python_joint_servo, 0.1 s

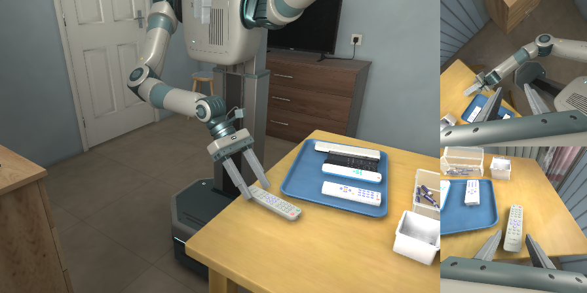R joints 53 -19 -83 68 -133 48 4, 488 440 28, 12 69 -71, 99 -17 0, 66. L joints 113 47 -73 122 -52 102 49, 408 198 451, -8 -12 -99, -56 -81 14, 60. Torso joints 690. Camera 1159 794 526, -73 -52 -44, -58 81 0
right.servo_j([0.925, -0.323, -1.452, 1.185, -2.317, 0.840, 0.069])
right.gripper.move(0.066)
left.servo_j([1.974, 0.823, -1.281, 2.129, -0.910, 1.788, 0.862])
left.gripper.move(0.060)
torso.move(0.690)

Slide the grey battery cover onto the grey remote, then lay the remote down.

right.servo_j([0.961, -0.295, -1.430, 1.284, -2.318, 0.910, 0.121])
